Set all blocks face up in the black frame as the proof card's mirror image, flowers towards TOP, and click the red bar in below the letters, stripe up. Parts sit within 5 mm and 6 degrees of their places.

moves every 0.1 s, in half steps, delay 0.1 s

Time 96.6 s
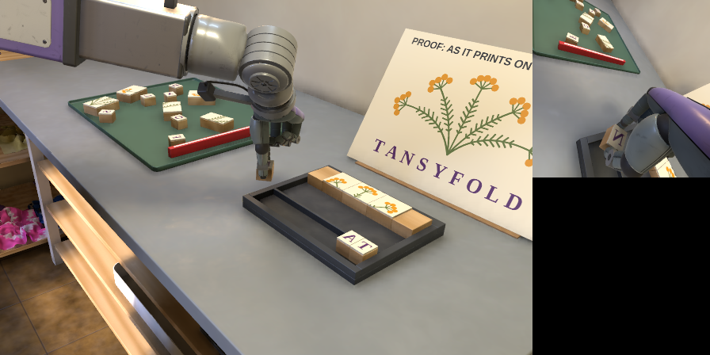C527 R505589431499600501528499596011t516522622i516564623m507532570r492529564l483531556e477535405

R581500402498570498500
R573498411498564498500
R563500423498554498500
R549508441498542498500
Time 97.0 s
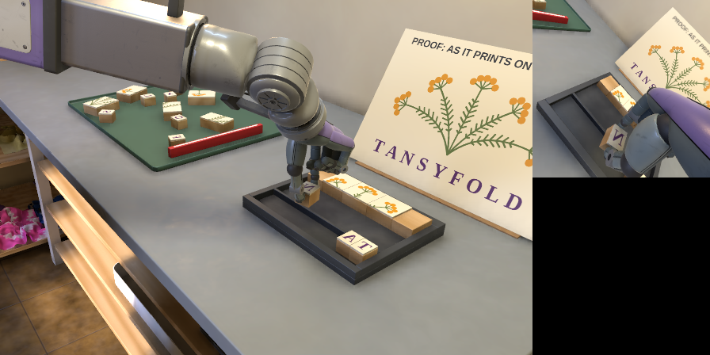C527 R521589413500600501567499574011t516522622i516564623m507532570r492529564l483531556e481535393

R537516457498532498500
R524518474496520499500
R513514484496512499500
R506508493
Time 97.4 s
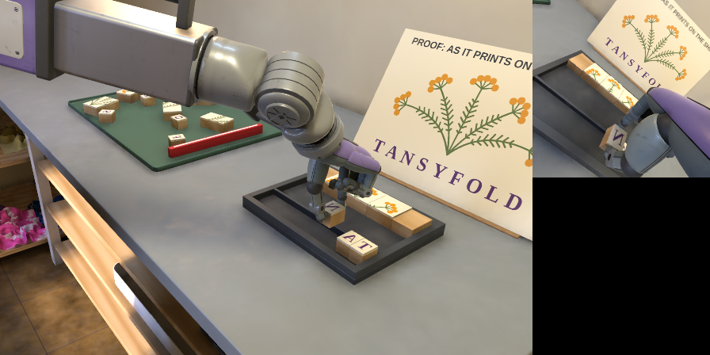C527 R527593406500600500579500562011t516522622i516564623m507532570r492529564l483531556e483538390

hold
R500498502500500498500
R500498502
hold
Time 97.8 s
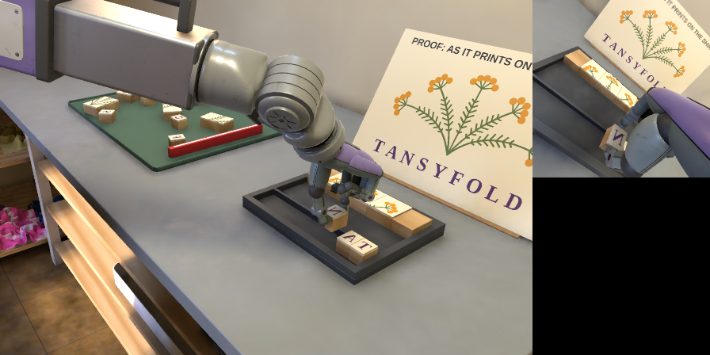C527 R527593406501600500579499561011t516522622i516564623m507532570r492529564l483531556e483538390

hold
hold
R498498502
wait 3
R504508501504500501500
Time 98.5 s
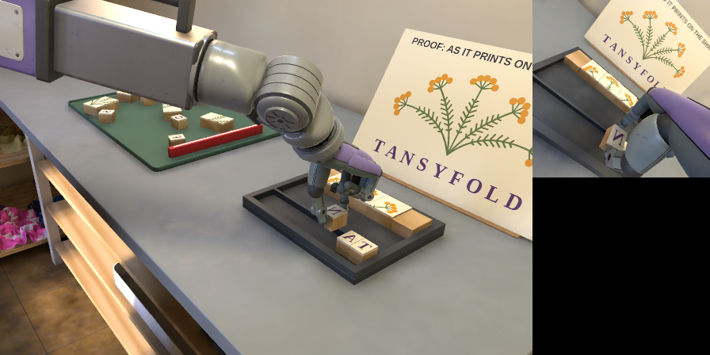C527 R527593406501600500579499561011t516522622i516564623m507532570r492529564l483531556e482538390

R505518503506502501500
R505526503
R502526502502500498500
R500524500
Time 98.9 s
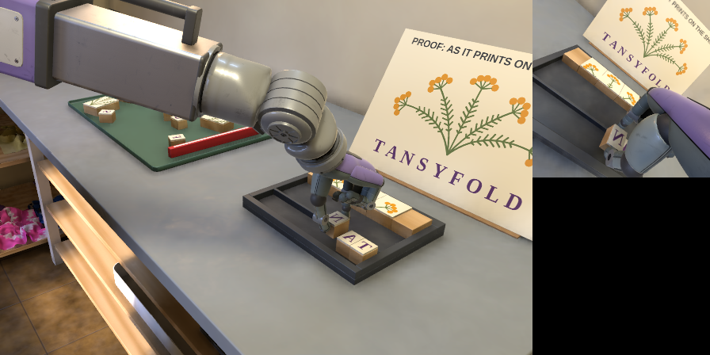C527 R528598406500600503580498561011t516522622i516564623m507532570r492529564l483531556e484543390

R500518498
R504510499
R508504500t500509498i500493499
Rt500503500i500498500
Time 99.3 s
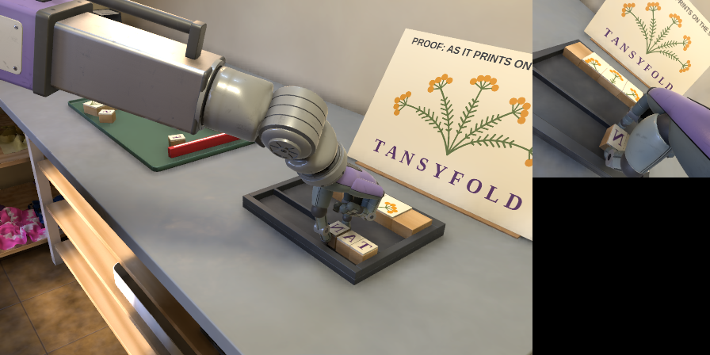C527 R529601406501600503579497561011t516522622i516564622m507532570r492529564l483531556e485545389

R504498501t500499500i500501500r500500501
Rr500500501
Ri500502500r500500499
Rt500500499r500500499
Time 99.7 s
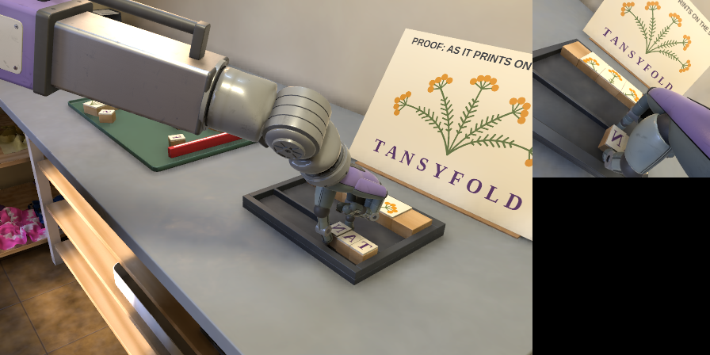C527 R529601406501600503579497561014t516519622i516565623m507532570r492529565l483531557e485545389

Rt500498499i500504500
Rt499495499i499509500m500500504r500500503l500500503
Rt499494500i500511500m500501507r499501506l499500505
Rt499496501i499508500m500500509l500500510
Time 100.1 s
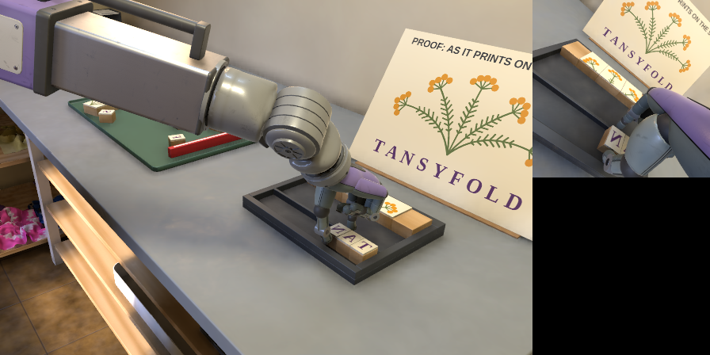C527 R530601406501600503579497561022t516515621i515572623m507532573r492529567l483531559e485545389

Rt499500501m500503510l500500505
R498492500m500502506r500501503l500501508
R498482502t499501500m500502504r500501503
R493474507500496500500t500501500m500501503r500501503l500501506
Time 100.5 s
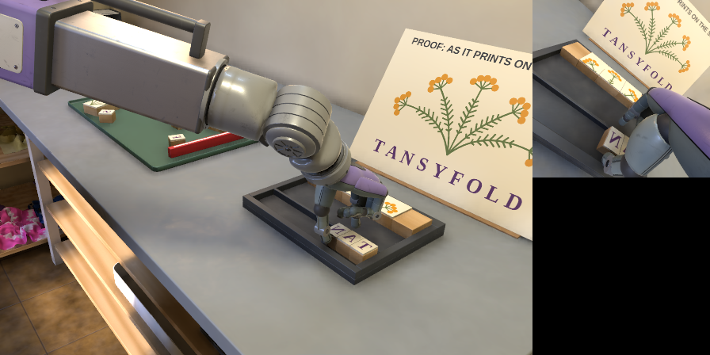C527 R529599406501600503579497561025t515515622i515576623m507534582r492531574l482531567e485544389

R485468513500492500500t500502500r500501503l500501502
R469468530500484500500t500502500m500501503r500500502l500501502
R454472548500474500500t500503500m499501503r500500502
R435482566500464500500l501501502
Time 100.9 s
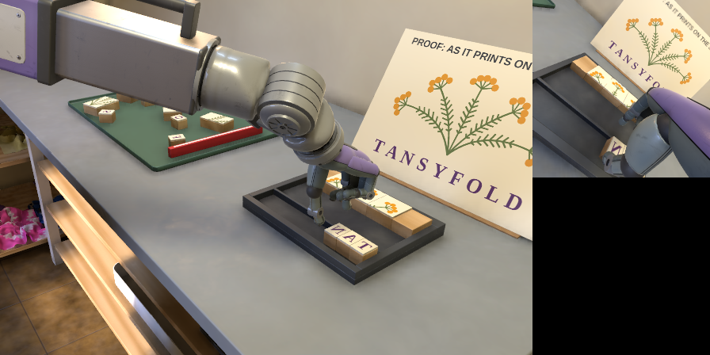C527 R524593412501600503572497569024t515517622i515576623m507535585r492531577l481532570e482539393

R425492579500456502500
R417498587500450502500m500501501
R412498592500448500500
R409498594500448500500
